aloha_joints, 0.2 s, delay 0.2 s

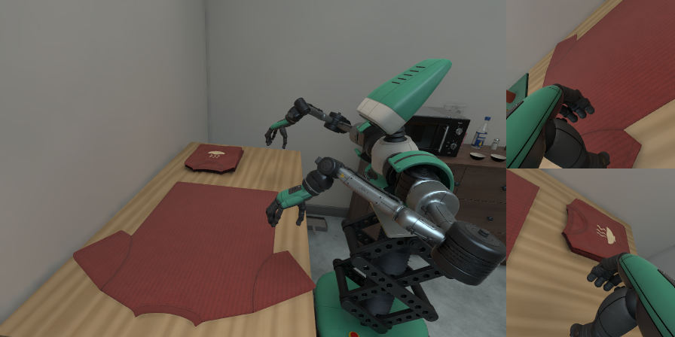R joints 97 68 -62 122 64 -98 67, 510 -267 994, 0 -1 -100, 94 -34 0, 64, tips 15 7 125, 21 86 126, 4 85 125, -12 86 122, -27 85 110. L joints 106 91 -78 137 74 -74 48, 445 283 945, -1 -1 -100, -100 0 1, 59, tips 15 -11 125, 21 -84 125, 4 -85 125, -12 -86 121, -27 -84 111. Torso joints 163. Base. Camera 481 982 1434, 10 -90 -42, -99 -13 4
[1.847, 1.588, -1.362, 2.384, 1.294, -1.297, 0.838, 0.61, 0.015, -0.011, 0.125, 0.021, -0.084, 0.125, 0.004, -0.085, 0.125, -0.012, -0.086, 0.121, -0.027, -0.084, 0.111, 1.693, 1.180, -1.077, 2.133, 1.119, -1.717, 1.162, 0.66, 0.015, 0.007, 0.125, 0.021, 0.086, 0.126, 0.004, 0.085, 0.125, -0.012, 0.086, 0.122, -0.027, 0.085, 0.110, 0.163, 0.000, 0.000, 0.000]

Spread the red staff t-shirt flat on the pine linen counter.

[1.825, 1.768, -1.457, 2.427, 1.264, -1.162, 0.732, 0.43, 0.016, -0.028, 0.122, 0.021, -0.073, 0.124, 0.004, -0.077, 0.124, -0.012, -0.081, 0.122, -0.027, -0.083, 0.109, 1.631, 1.084, -1.172, 2.202, 1.030, -1.610, 1.205, 0.55, 0.015, 0.013, 0.125, 0.021, 0.079, 0.126, 0.004, 0.080, 0.125, -0.012, 0.081, 0.122, -0.028, 0.086, 0.109, 0.163, 0.000, 0.000, -0.001]
